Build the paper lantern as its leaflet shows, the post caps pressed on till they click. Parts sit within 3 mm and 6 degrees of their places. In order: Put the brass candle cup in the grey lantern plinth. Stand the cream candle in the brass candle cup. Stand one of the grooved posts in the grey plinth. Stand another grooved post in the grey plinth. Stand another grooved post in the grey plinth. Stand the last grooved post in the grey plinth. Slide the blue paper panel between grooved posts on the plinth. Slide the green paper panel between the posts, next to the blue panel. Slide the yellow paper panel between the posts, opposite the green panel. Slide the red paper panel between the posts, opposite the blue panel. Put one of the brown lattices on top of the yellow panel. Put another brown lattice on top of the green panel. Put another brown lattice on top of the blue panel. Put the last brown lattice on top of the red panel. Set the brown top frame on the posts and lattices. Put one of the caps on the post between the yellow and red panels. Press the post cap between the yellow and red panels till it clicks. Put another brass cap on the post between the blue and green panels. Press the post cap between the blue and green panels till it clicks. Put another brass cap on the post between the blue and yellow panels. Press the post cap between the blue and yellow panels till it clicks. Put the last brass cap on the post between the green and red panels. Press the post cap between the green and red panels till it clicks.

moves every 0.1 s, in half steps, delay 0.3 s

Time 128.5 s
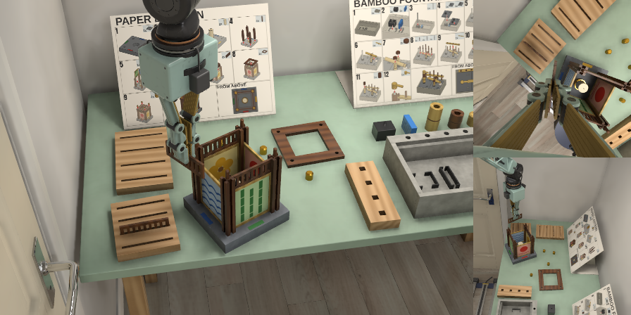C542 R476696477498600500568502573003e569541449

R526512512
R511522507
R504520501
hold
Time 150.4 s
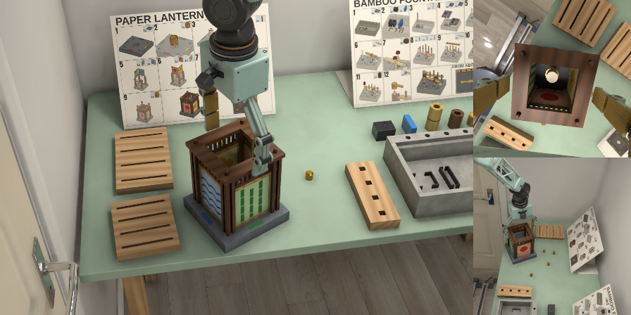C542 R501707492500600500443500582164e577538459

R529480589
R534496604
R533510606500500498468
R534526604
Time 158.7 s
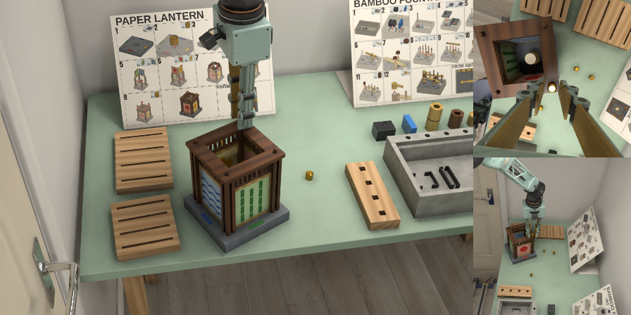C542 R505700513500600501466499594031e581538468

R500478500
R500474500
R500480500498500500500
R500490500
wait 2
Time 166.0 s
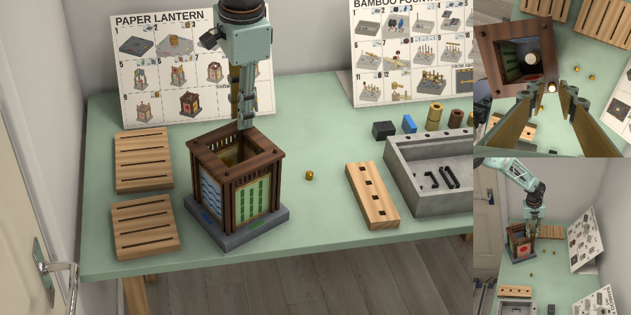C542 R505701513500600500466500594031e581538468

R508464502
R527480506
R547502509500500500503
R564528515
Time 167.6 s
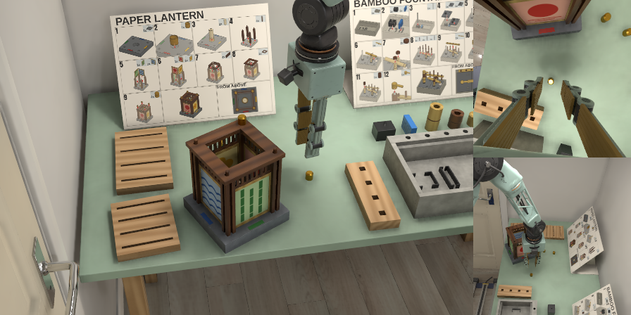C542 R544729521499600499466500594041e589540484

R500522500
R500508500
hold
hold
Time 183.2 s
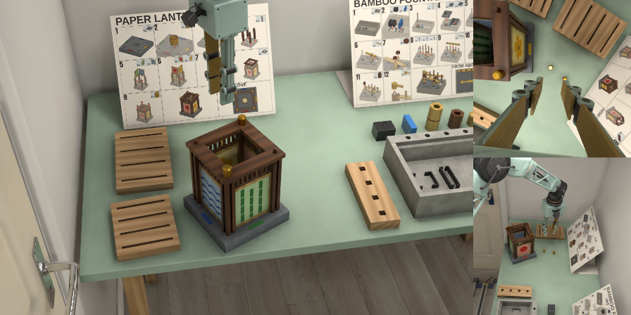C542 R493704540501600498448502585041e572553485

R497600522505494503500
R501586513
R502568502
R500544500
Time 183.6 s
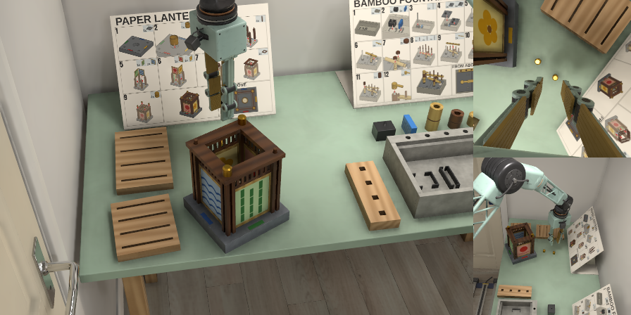C542 R492725550501600498444502583041e565566496

R500528500502500500500
R500512500
hold
hold
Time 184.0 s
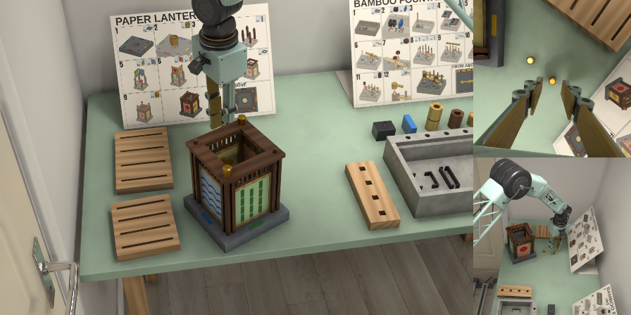C542 R492739552500600499443501582041e560574500

hold
R500512498
R500526498
R500540500
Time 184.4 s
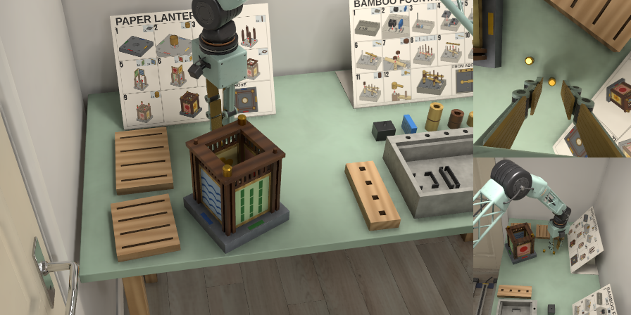C542 R492741552500600500443500582041e560575500

R500544500
R500534500
R500520500
R500508500
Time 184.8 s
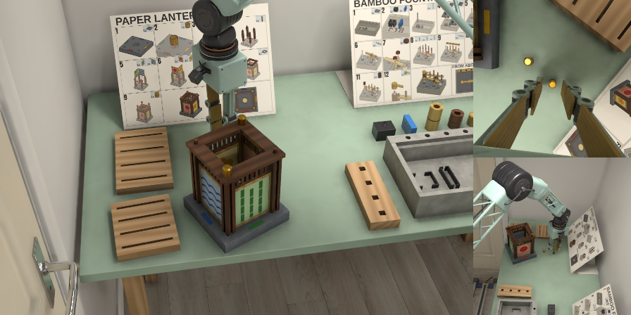C542 R492746552500600500443500582041e558578501

hold
hold
R500500500500500500460
hold
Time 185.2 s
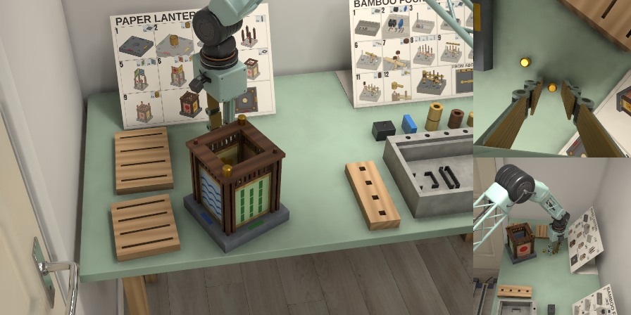C542 R492751552500600500443500582041e556581503

hold
hold
hold
hold
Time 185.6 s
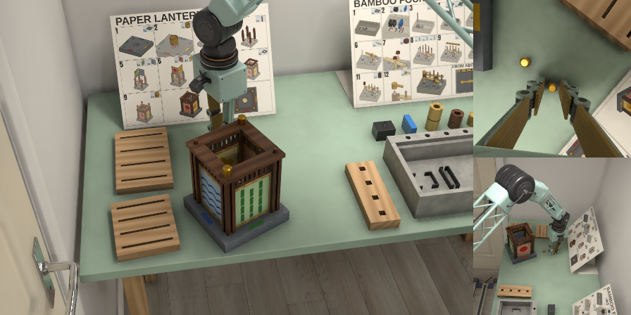C542 R492751552500600500443500582025e556581503

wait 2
R500488500
R500474498
R498450491
R496430483
R494412470
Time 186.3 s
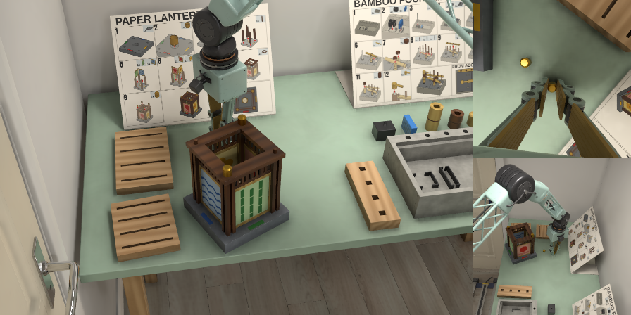C542 R492751552500600500443500582018e557580502

R491406459
R488408446
R487412438
R486416435
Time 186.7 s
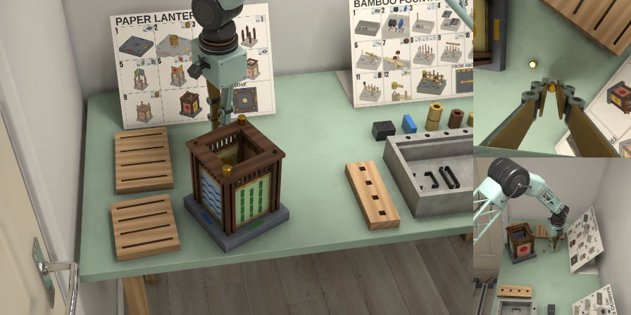C542 R491736548499600501443499582018e561571497

R485418431
R484422427
R483424422
R483428420
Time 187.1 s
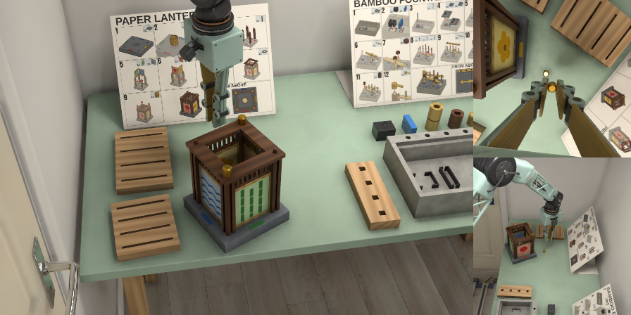C542 R489718536499600501443499582018e566558485

R482432416
R482440416
R480450416
R483468422
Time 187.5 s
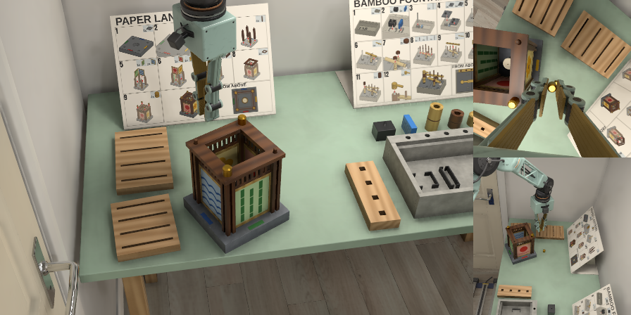C542 R486703522500600501443499582018e570548473

R484484435
R489510457
R494530472
R498534489
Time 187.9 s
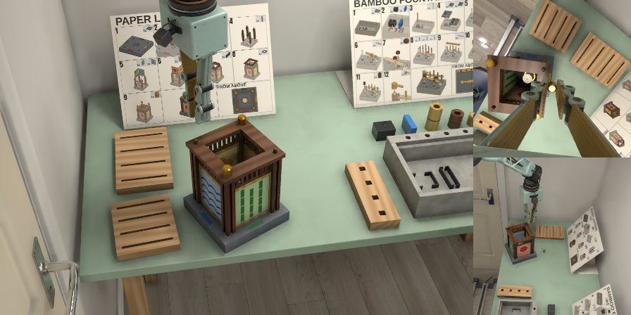C542 R482690503500600501443499582018e572542461

R498522498
R500508500
hold
R500500500
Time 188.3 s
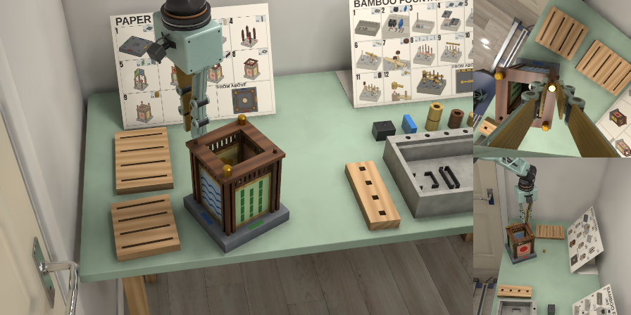C542 R480695496501600500443500582018e570543459

R500500500
hold
R500506500502500500500
R500510500
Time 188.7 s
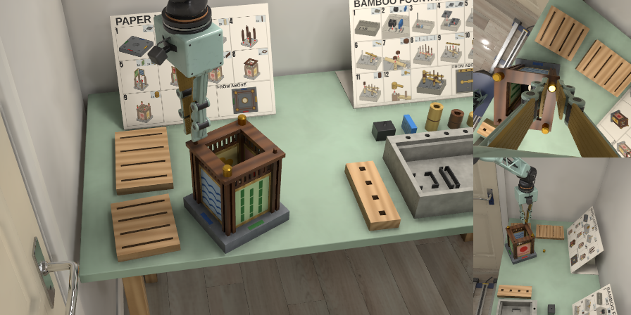C542 R480696496500600500443500582018e569543459

R500514500502500500500
R500514500502500500500
R500514500
R500512500
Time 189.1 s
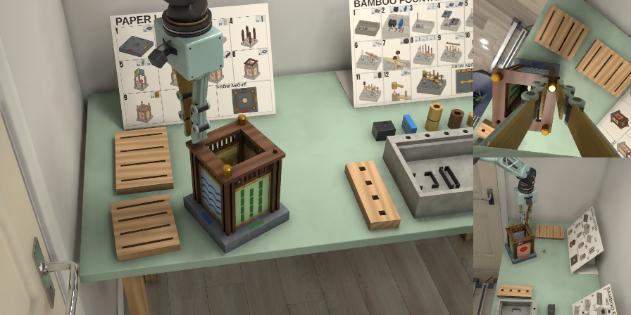C542 R480697496500600501443500582018e569544459

R500508500
hold
R500502500
hold
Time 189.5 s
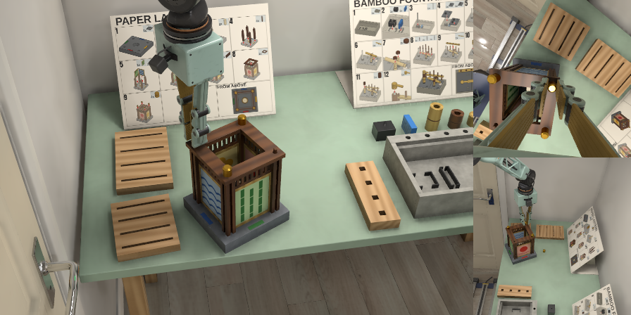C542 R480700496500600501443499582018e568545459

hold
hold
R500500500500500500513
hold
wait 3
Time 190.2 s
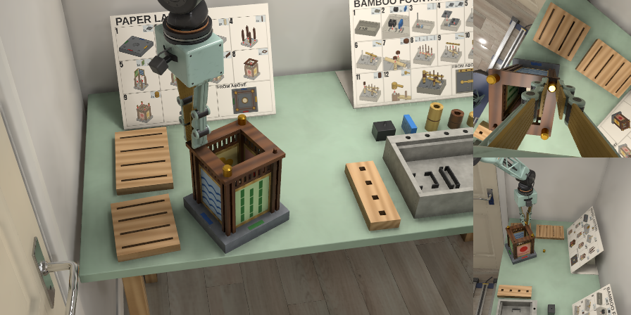C542 R480700496500600501443499582018e567545459

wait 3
R500488500
R500478500498500500500
R500474500
R500480500498500500500
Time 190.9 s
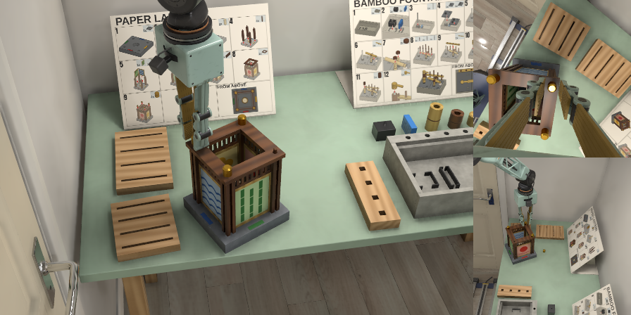C542 R480700496500600501443499582031e567545459

hold
R500496500
hold
R500500500500500500469
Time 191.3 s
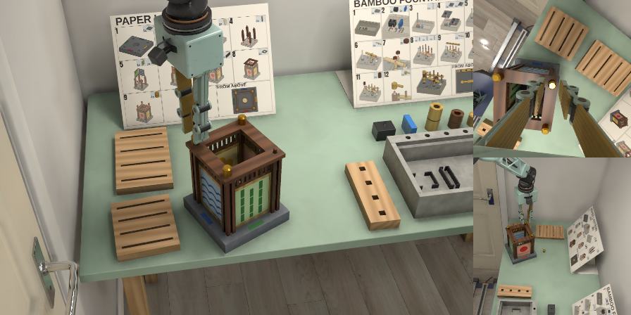C542 R480696496500600500443500582031e569543459

hold
hold
hold
hold
hold
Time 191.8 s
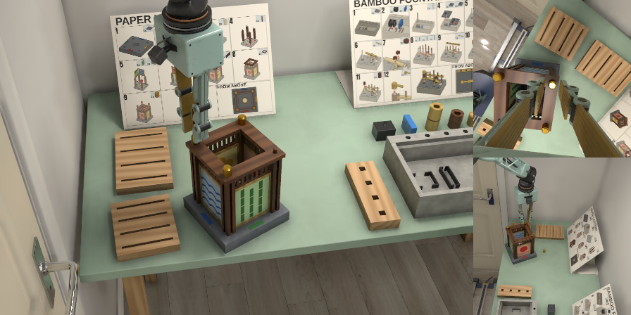C542 R480696496500600500443500582030e569543459

hold
hold
hold
R500504500
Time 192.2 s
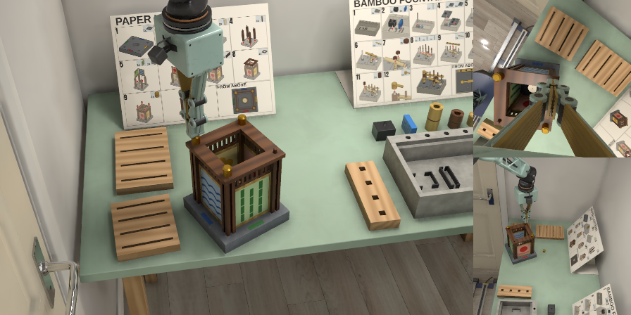C542 R480696496500600500443500582000e569543459

R500506500
R500506500
R500504500
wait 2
R500502500
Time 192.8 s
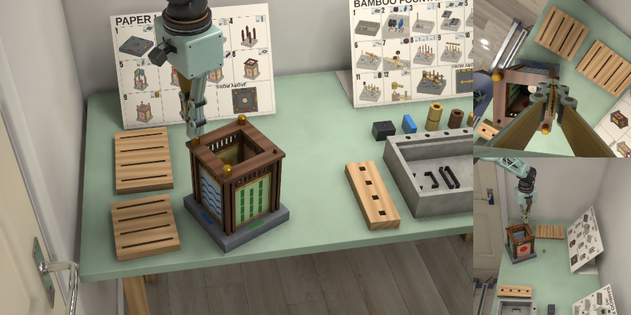C542 R480696496500600500443500582000e569544459

R500504500
R500506500
R500510500
R500512500
R500514500
R500516500
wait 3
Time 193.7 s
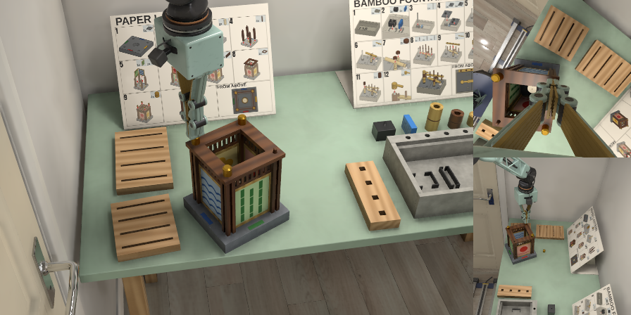C542 R480697496500600500443500582000e569544459

hold
R500504500
R500494500500500500527
R500492500
hold
R500498500
hold
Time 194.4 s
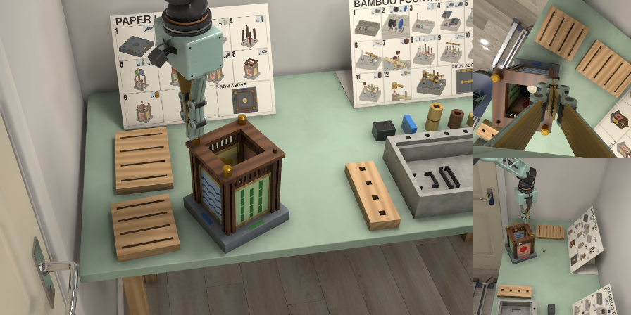C542 R480697496500600500443500582000e569544459

hold
R500502500
R500508500
R500514500
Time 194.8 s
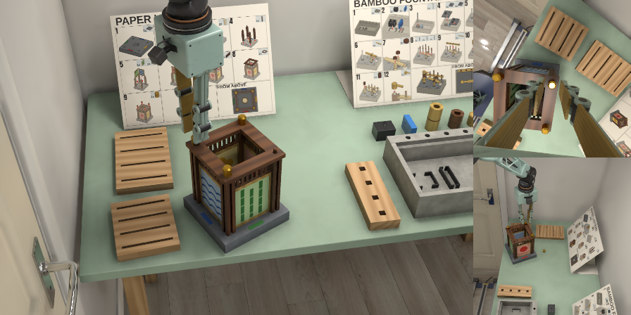C542 R480696496500600500443500582033e569543459

R500518500
R500518500
R500514500
R500510500
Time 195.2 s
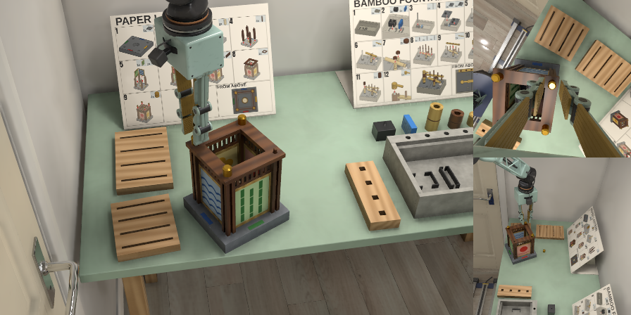C542 R480697496500600500443500582033e569544459

R500506500
hold
hold
R502500500500500500467
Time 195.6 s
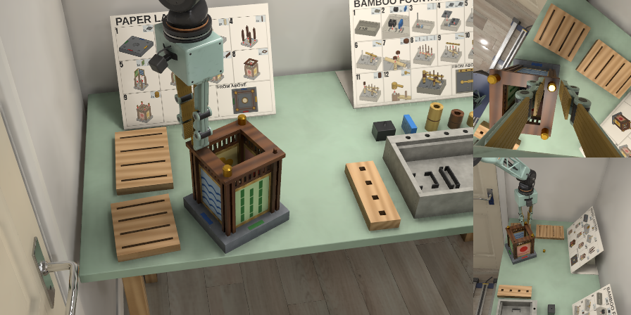C542 R480700496500600500443500582033e568545460

hold
R500500500
hold
hold
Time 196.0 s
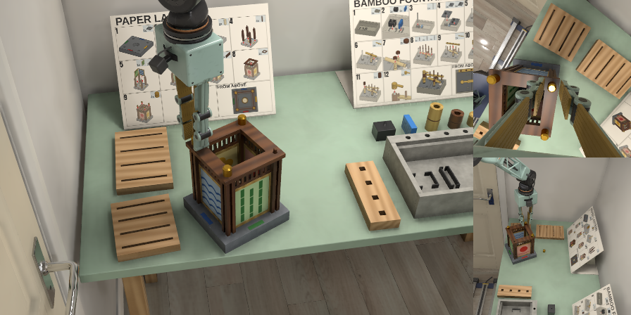C542 R480701496500600500443500582031e567545460

hold
R500496500
R500494500
hold
hold
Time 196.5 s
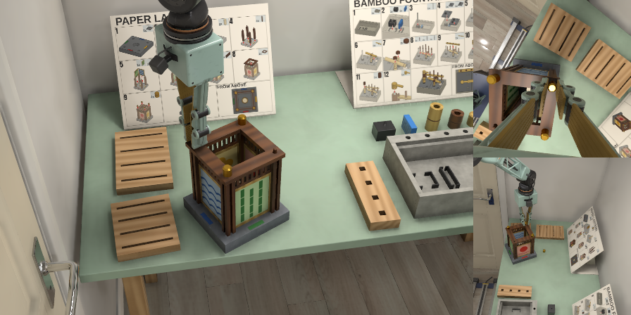C542 R480701496500600500443500582018e567545460

hold
R500502500
R500504500500500500513
hold
hold
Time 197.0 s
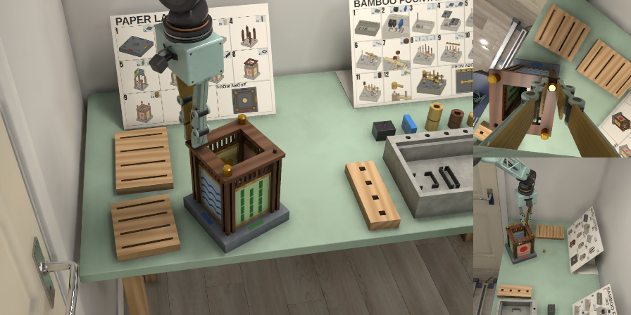C542 R480700496500600500443500582018e568545460

hold
hold
hold
R500488500
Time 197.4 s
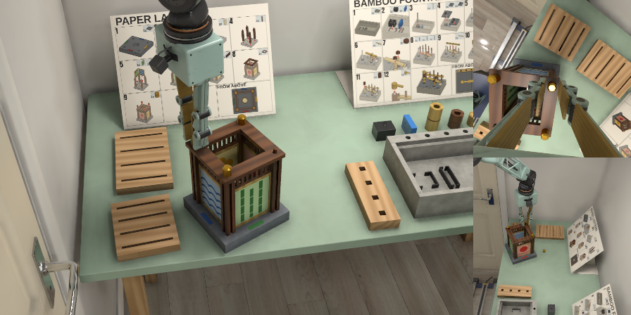C542 R480700496500600500443500582031e567545460

R500476500
R501462506
R500462516
R502474546
R504492573498500500504
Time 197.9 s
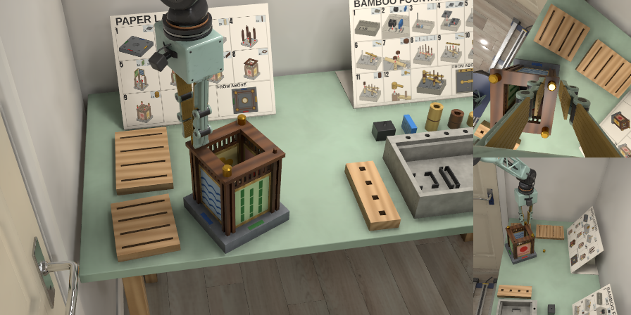C542 R480698496500600500443500582031e568544459

R507518594
R508536602500500500507
R512554599
R514566591502500500503
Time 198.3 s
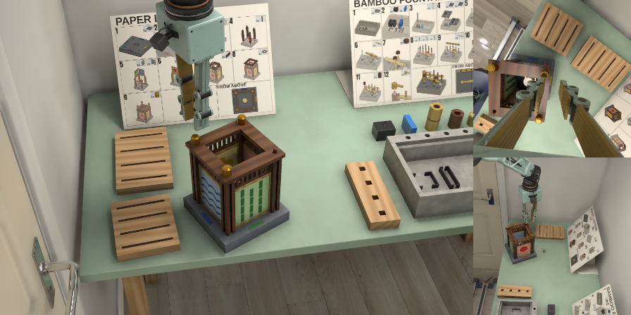C542 R481693505500600500443500582031e571544463

R519578578
R520590566
R522600546
R525604526
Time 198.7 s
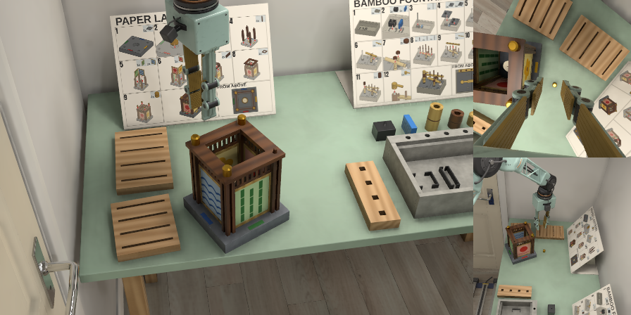C542 R483702525500600498443502582041e567552477

R525598506
R522586495
R517566487
R511550486
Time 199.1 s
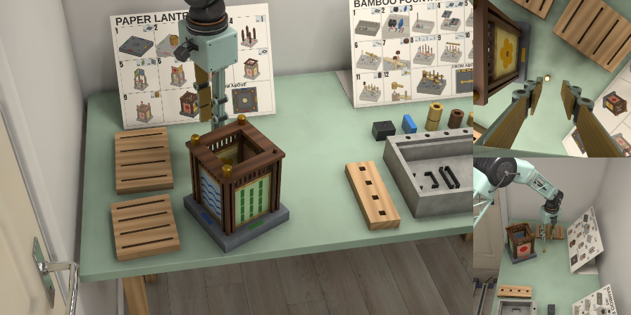C542 R488723536501600498443502582041e563562487

R506532491
R503524497
R500512500
hold
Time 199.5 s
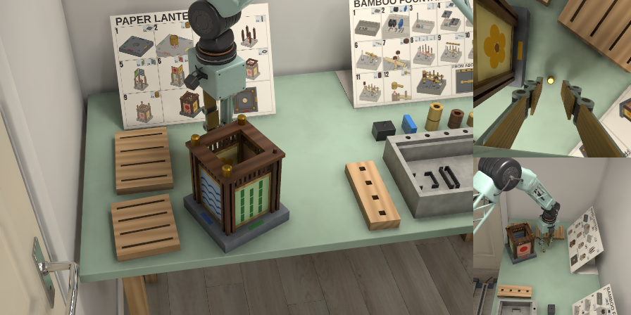C542 R491738534500600499443501582041e559567490

hold
hold
R500512500
R500526500
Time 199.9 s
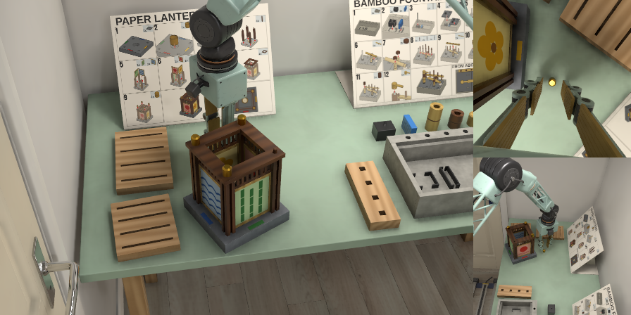C542 R491741534500600500443500582041e558569490

R500540500
R500542500
R500534500
R500522500
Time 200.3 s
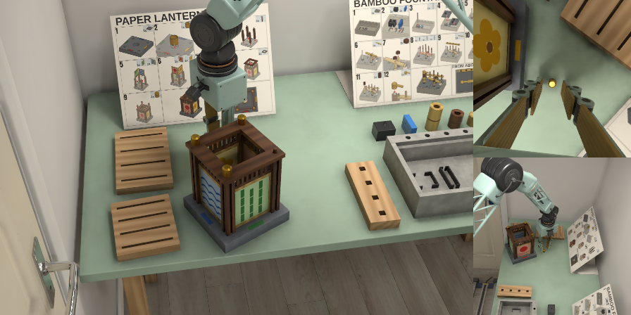C542 R491744534500600500443500582041e557570491

R500508500
hold
hold
R500500500500500500460
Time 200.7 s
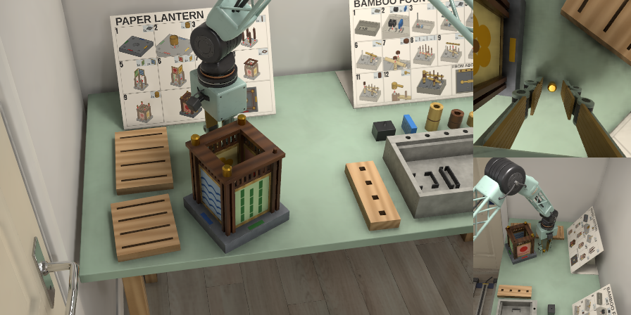C542 R491750534500600500443500582041e554575493

hold
hold
hold
hold
hold
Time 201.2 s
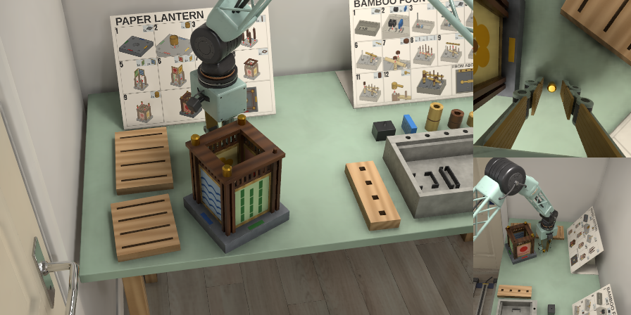C542 R491751534500600500443500582033e554575493

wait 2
R500488500
R498472502
R497446505500498500500
R494424509500496500500
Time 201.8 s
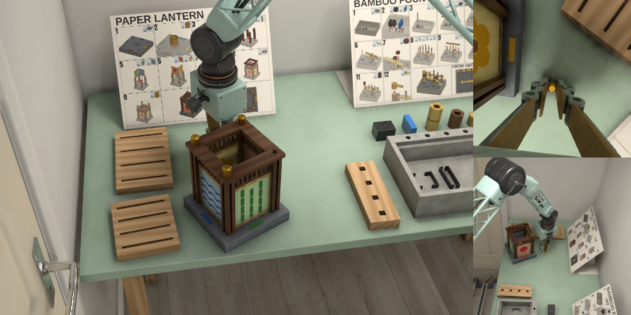C542 R491751534500600500443500582018e554575493

R494404509500496498500
R494394507500494498500
R500390500498492498500
R503390495498492498500
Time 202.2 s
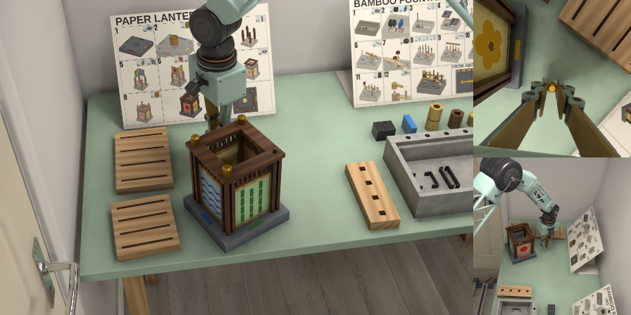C542 R490738535499600500441499581018e558569490

R509392486498490500500
R516396475498490498500
R525400463498490498500
R532408450498490498500
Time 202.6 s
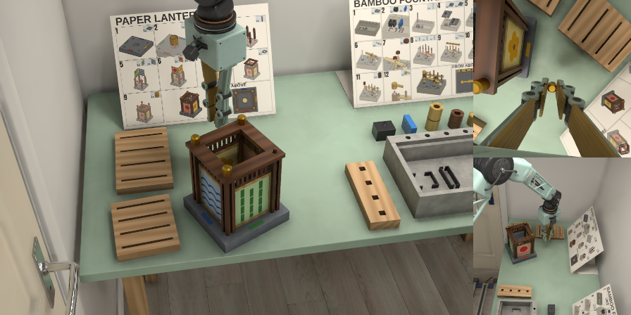C542 R491715535499600501437499578018e566557485

R543422436498490498500
R550436425497490497500
R555454418497490497500
R559470413497492495500
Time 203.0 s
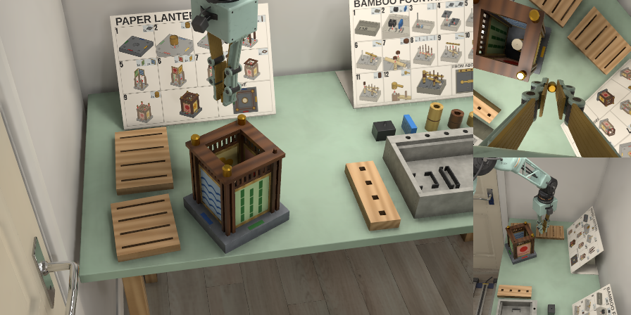C542 R496694526498600501431498573018e578543475

R560488407497492495500
R562504407497492495500
R558518415497494497500
R552528424495496497500
